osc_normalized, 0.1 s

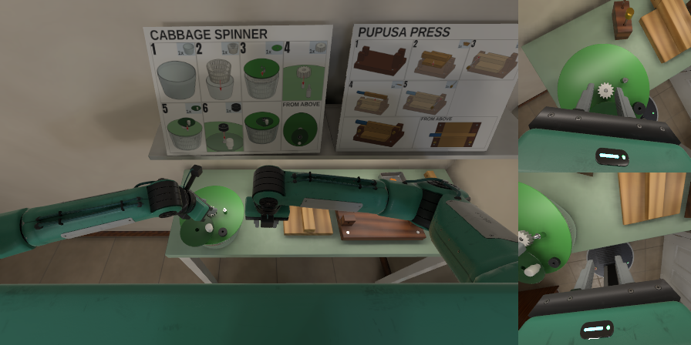R 399 -20 1064, 1 1 -100, -2 -100 -1, 40. L 469 164 1035, 35 -28 -89, -63 -78 -1, 40. Base. Head 0 54. Camera 128 0 1702, 58 0 -82, 0 -100 0

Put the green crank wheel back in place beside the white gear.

[-0.003, 0.051, -0.002, 0.000, 0.000, 0.000, 0.27, 0.021, 0.042, 0.001, -0.057, -0.043, -0.183, 0.27, 0.000, 0.000, 0.000, 0.000, 0.000]
